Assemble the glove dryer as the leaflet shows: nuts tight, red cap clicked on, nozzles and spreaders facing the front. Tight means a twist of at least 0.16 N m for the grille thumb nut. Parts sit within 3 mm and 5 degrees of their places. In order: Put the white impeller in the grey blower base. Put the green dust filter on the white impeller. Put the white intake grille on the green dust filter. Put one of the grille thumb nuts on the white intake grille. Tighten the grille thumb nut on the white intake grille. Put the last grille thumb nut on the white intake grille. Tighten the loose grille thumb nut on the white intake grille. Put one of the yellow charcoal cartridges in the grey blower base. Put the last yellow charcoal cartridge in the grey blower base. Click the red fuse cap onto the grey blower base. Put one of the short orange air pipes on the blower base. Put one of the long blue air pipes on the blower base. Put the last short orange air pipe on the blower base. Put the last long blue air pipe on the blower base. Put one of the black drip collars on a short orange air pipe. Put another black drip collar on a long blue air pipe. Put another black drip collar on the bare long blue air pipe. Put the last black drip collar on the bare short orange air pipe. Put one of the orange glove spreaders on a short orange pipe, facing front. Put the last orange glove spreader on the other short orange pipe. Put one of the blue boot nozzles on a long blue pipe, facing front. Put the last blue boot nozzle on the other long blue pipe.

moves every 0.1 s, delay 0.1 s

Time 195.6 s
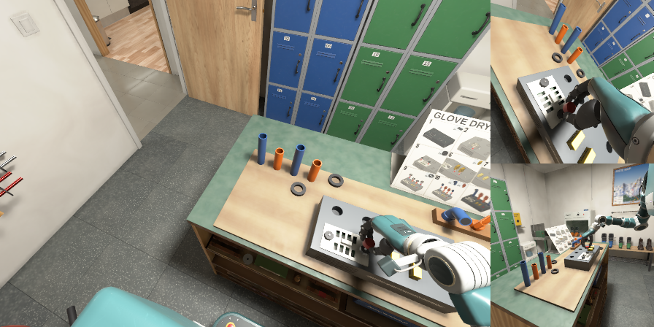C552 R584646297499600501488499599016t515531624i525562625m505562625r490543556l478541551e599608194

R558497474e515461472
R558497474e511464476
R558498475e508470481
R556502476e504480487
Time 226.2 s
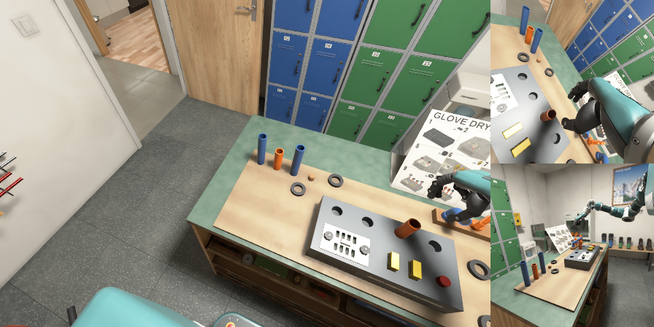C552 R615617310500600500488500599043t515518625i524576626m506576625r490540566l478539559e614592208

R499521499e499521500
R499526500e499524499
R499527500e499524499
R498524499e500523499
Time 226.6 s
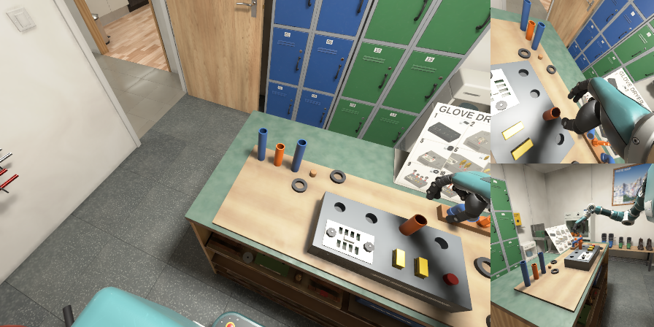C552 R615618310500600500488500599043t515518625i524576626m506576625r490540566l478539559e613592208

R498520499e500522500
R498515499e501520501
R499508500e501513501
hold
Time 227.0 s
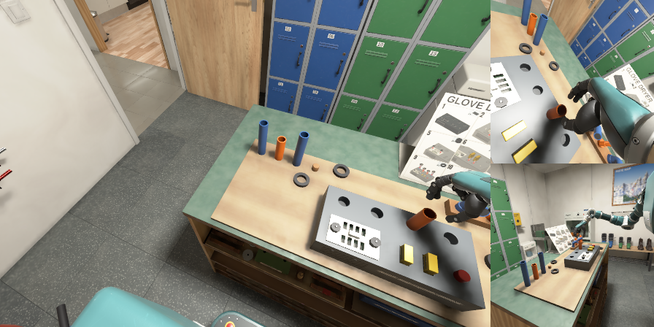C552 R615617310500600500488500599043t515518625i524576626m506576625r490540566l478539559e613592208

hold
hold
R498500499
hold
R493499503
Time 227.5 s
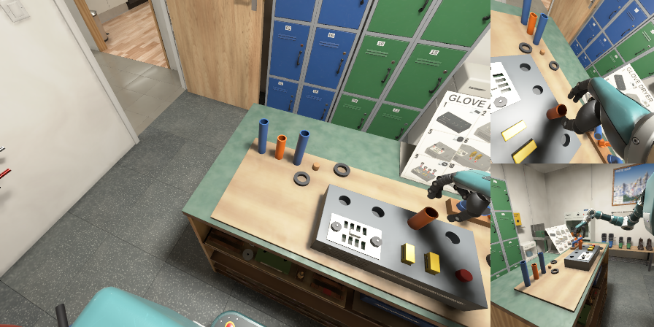C552 R615617310500600500488500599043t515518625i524576626m506576625r490540566l478539559e614593208

R484499512
R471499523
R459499533
R451499538
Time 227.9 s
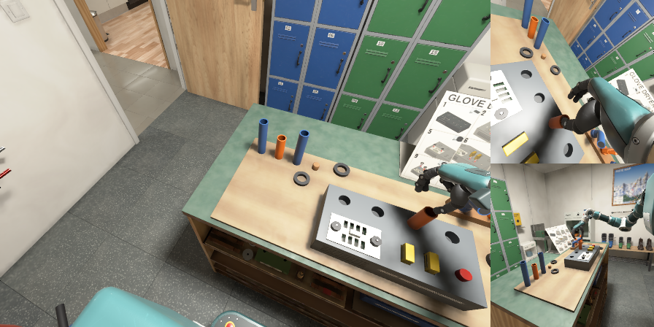C552 R608617317500600500488500599043t515518625i524576626m506576625r490540566l478539559e613595214

R448499540
R448499541
R448499541
R448499541
